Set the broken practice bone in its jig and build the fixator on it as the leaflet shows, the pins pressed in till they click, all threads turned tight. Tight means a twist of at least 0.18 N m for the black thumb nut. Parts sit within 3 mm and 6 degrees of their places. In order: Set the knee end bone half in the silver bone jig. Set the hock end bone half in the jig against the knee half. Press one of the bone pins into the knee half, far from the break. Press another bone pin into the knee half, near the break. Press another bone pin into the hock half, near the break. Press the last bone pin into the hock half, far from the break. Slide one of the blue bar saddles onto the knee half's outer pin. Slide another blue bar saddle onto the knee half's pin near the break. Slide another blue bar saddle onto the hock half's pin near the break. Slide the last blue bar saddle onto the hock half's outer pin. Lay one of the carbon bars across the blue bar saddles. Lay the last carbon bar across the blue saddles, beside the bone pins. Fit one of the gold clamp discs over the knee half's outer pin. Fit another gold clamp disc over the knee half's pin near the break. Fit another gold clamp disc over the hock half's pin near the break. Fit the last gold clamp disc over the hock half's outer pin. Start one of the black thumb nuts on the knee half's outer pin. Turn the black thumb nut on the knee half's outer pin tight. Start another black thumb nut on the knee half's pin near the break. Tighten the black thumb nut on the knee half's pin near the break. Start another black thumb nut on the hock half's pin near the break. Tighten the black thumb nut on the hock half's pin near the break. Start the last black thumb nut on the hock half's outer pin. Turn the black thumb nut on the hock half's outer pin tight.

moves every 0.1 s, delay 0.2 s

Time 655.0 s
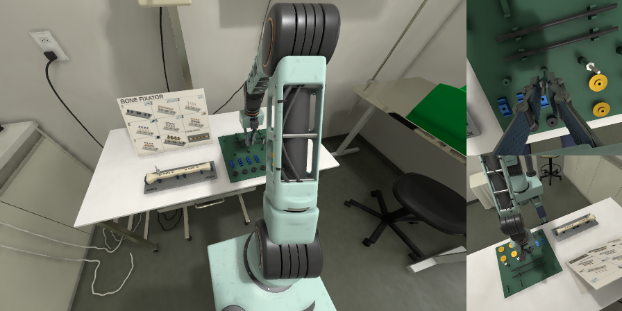C550 R521637394503600503596497526012e525516320

R461475483
R454489480
R452499479499500501500
R451503479
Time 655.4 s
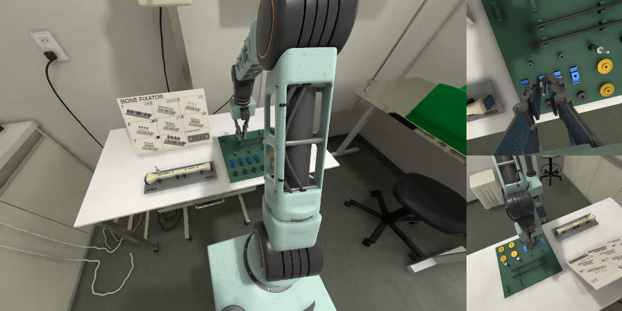C550 R505625387503600503596496526012e520511311

R451503478
R451503478
R450503478499500501500
R452503479
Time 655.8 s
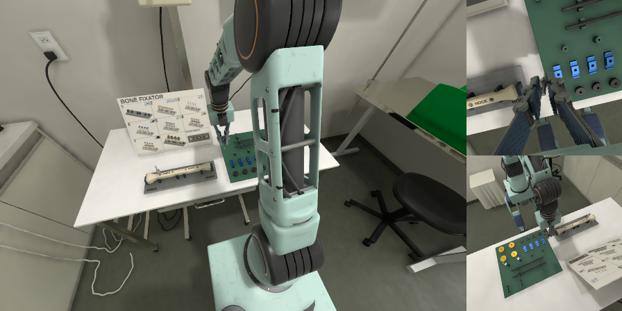C550 R484626377502600502596497526012e513510308

R452503479
R450503478
R450503478499500501500
R451503478
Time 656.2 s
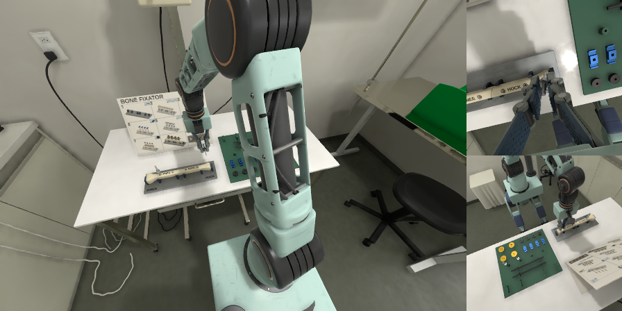C550 R462628367502600501597498526012e505511307

R452503479
R452503478
R454503480
R464507484500500501500
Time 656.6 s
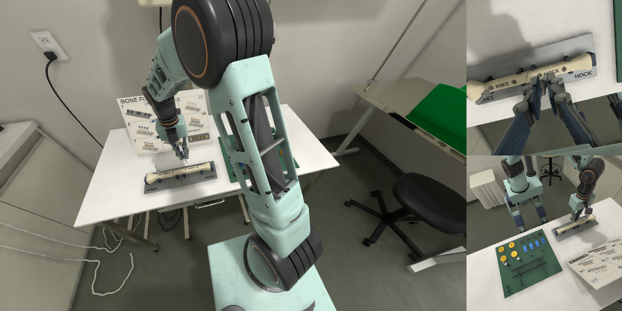C550 R441629358502600500597498526012e495514306

R477510490
R489509495
R496507498
hold
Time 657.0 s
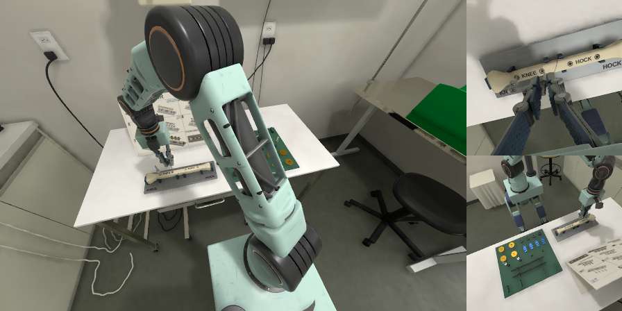C550 R430632353501600500597499526012e489518307

hold
hold
hold
R500504501499500502500
R500507501499500503500
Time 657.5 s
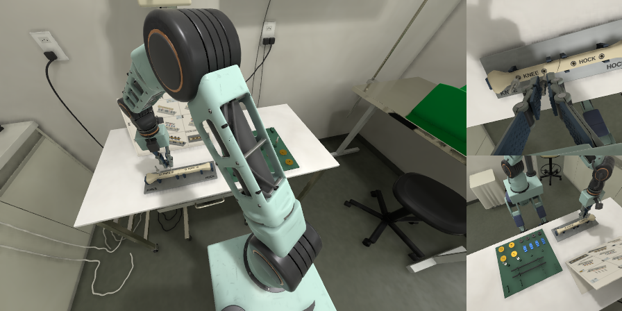C550 R430633352501600500597499526012e489518307

R500508501499500502500
R500506499
R500506500
R500508500
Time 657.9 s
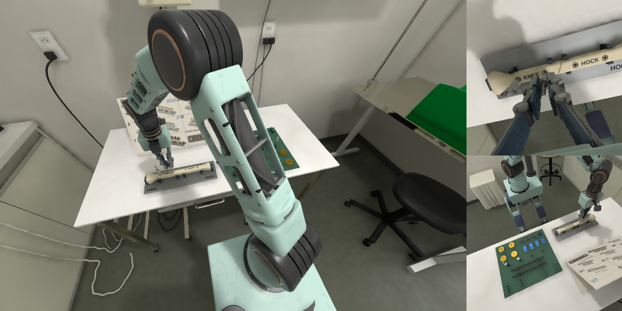C550 R430636353498600499597502526012e489519309

R500510500
R501511499
R501513499
R501512499
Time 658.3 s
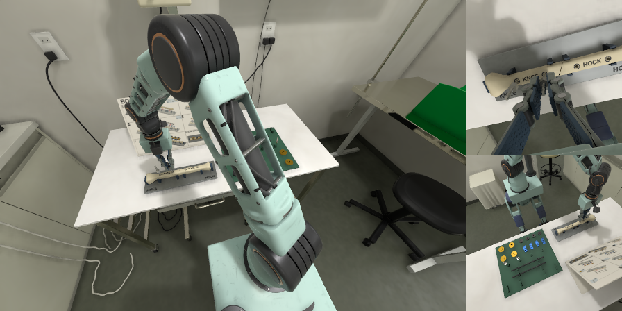C550 R430639353498600499597502526012e488520309

R501514499
R501512499
R501511499
hold
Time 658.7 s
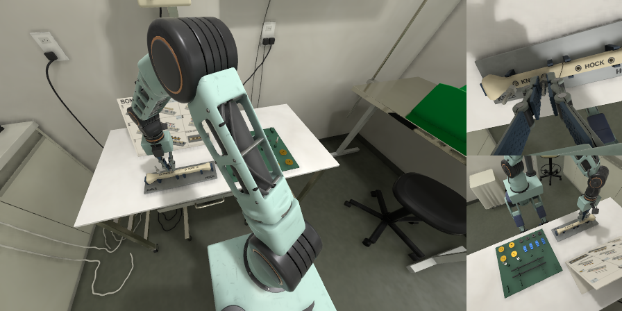C550 R429641353498600500597502526012e487520310

hold
R500506499
R500503500499500500514
R500501500
hold
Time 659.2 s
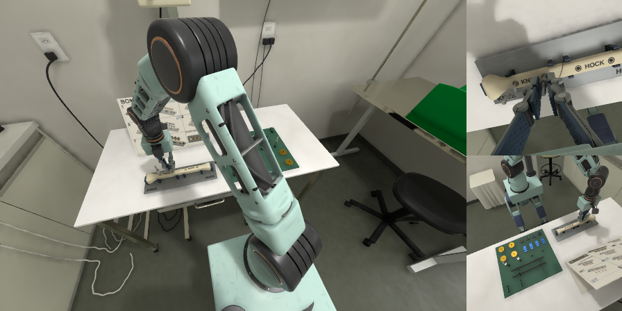C550 R430641353498600499597502526012e488520310

hold
R500499500
hold
hold
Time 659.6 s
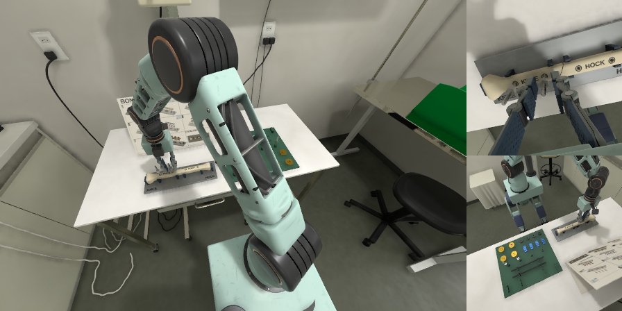C550 R430641353498600499597503526026e488520310

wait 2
R500486500
R500472500
R504459502
R511457505500500499503
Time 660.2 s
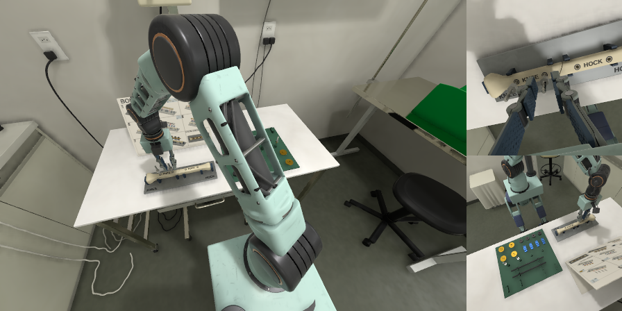C550 R430635353497600499597503526026e490518308

R526471511500500499503
R541488517
R549500520
R548503520
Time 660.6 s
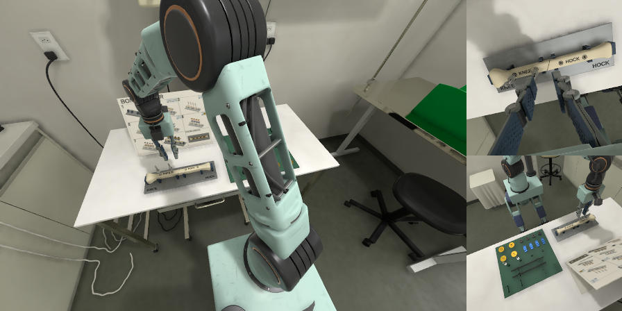C550 R441622357498600499597502526029e499512304

R548505520500500499500
R549505521
R549504521
R548504519
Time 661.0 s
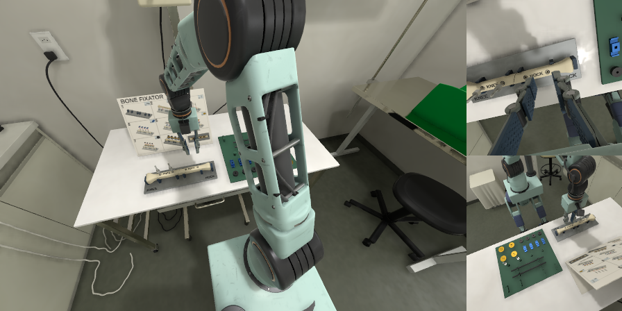C550 R462624366498600499597502526029e507510305

R549505520
R548505520500500499500
R549505520
R549505520
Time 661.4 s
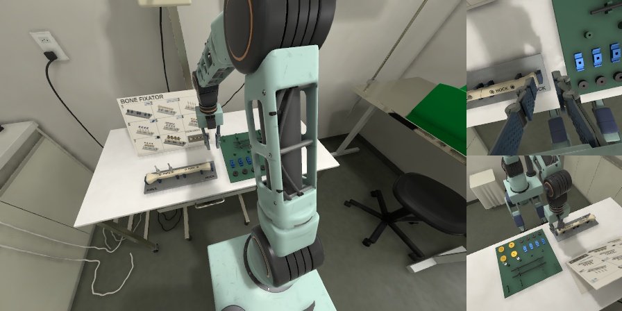C550 R483626375498600499597502526029e513510307

R549504520501500499500
R547504520
R548504520
R550505520500500499500
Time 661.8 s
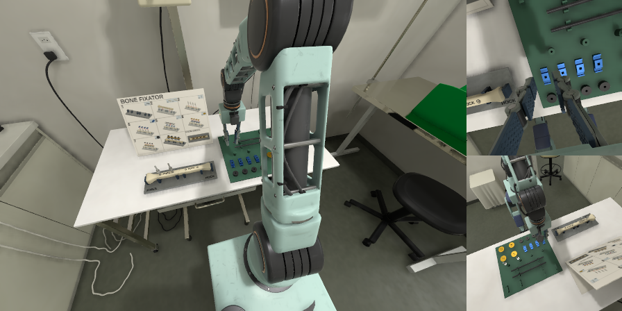C550 R504628384499600500597501526029e520511312

R549505520
R548505520
R547504520e519510514
R545505519501501499500e519511514
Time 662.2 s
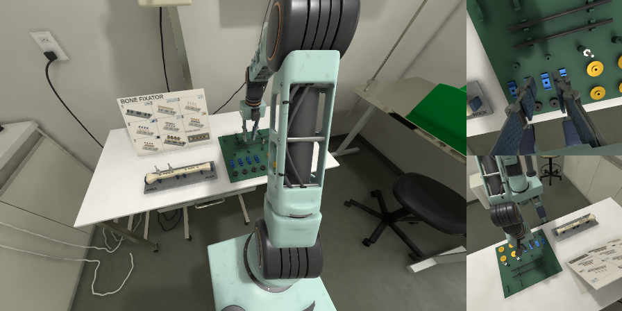C550 R525630393499600499597501526029e527515318

R534508514e514510512
R522510509500500499500
R511509504
R503508501
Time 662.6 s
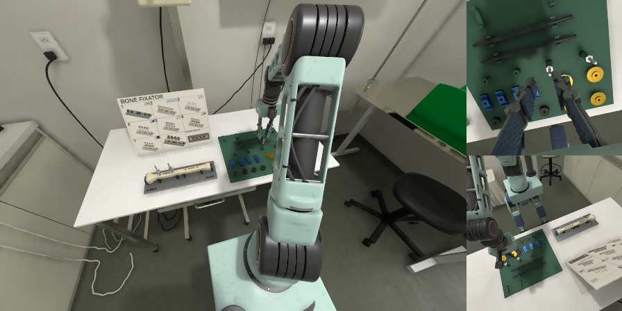C550 R541633399500600499597500525029e534520324

R500504500501500499500
hold
hold
R498512499501500499500
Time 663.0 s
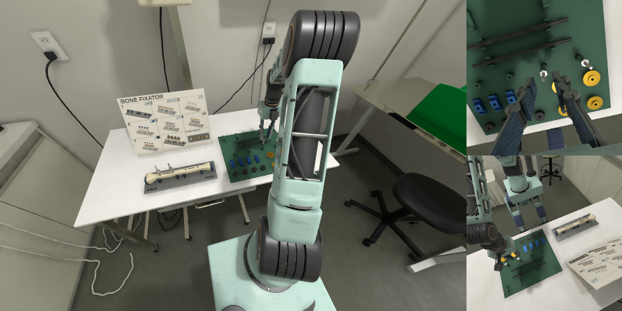C550 R541635399501600500597499526029e534520325

R498524499502500498500
R498527499
R500523499
R500516500501500500500
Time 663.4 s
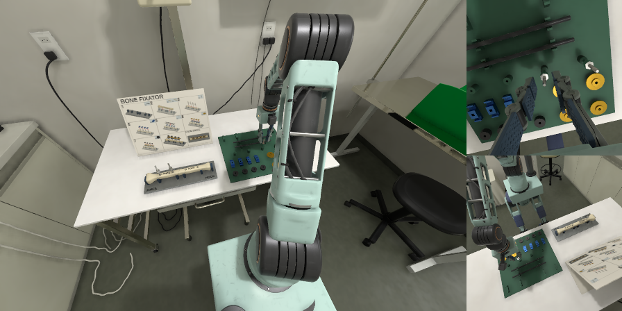C550 R541643399503600501597497525029e533522327

R500509500
R500503500
hold
hold
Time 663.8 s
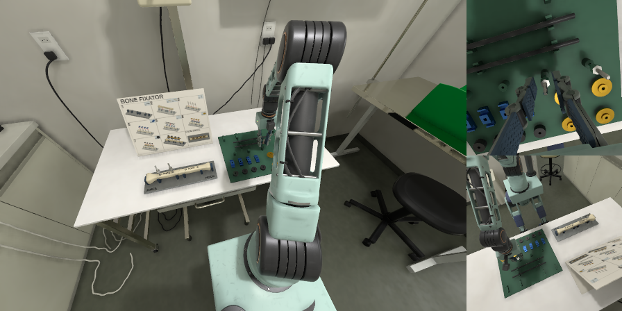C550 R541648399503600502597497525029e533524329

R500500500500500500471
hold
hold
hold
hold
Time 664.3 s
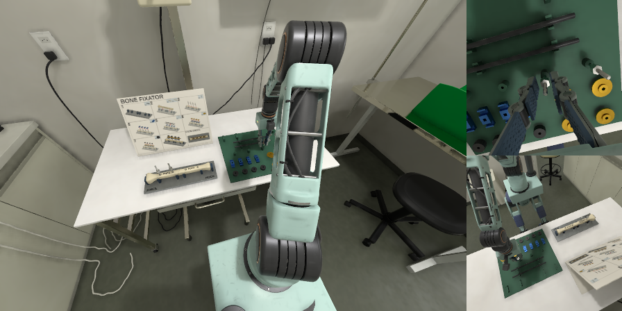C550 R541648399503600502597497525013e533524329

hold
hold
hold
R500487500
R499472500
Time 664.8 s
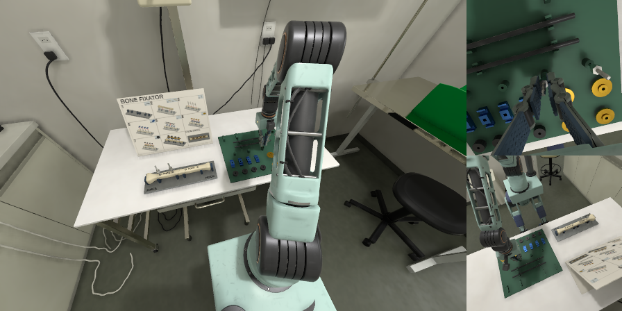C550 R541648399503600502597497525012e533524329

R495459498
R488456495
R476462490
R464474485
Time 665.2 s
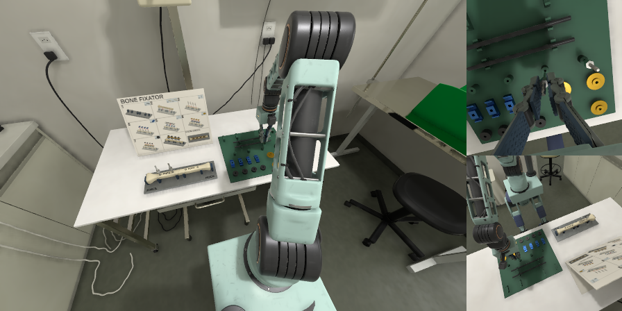C550 R539635398502600503597497525012e531517321

R457487481
R454496480
R454501480499500501500
R453503480
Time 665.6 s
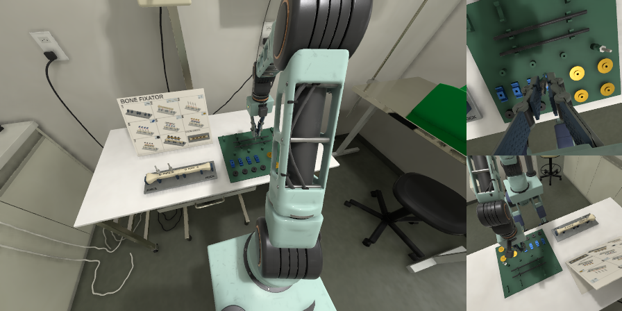C550 R523625391503600503597496525012e525512313

R453503480
R452503479499500501500
R452502479
R453503480
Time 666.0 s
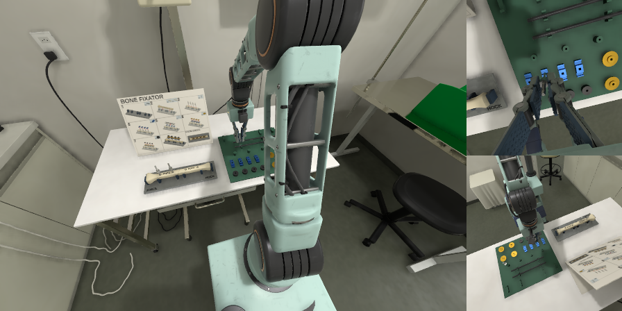C550 R503626382502600502597497525012e518510308

R453503480
R453503480
R454502480499500501500
R453503480
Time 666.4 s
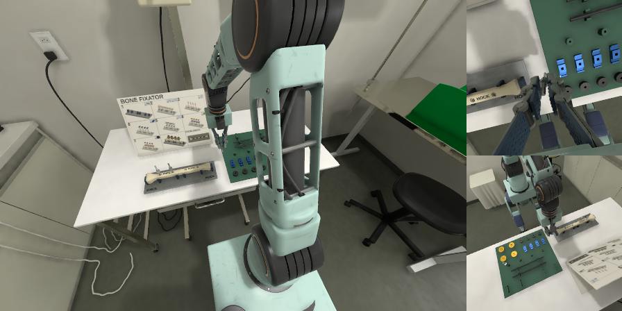C550 R482627373502600501597498525012e512509306

R453503479
R453503479
R453502480
R456503481499500501500
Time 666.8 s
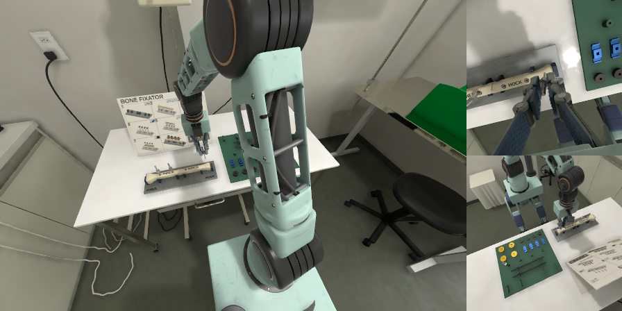C550 R462629364502600501597498525012e504511305

R468506486
R480510491
R490509496
R497507499
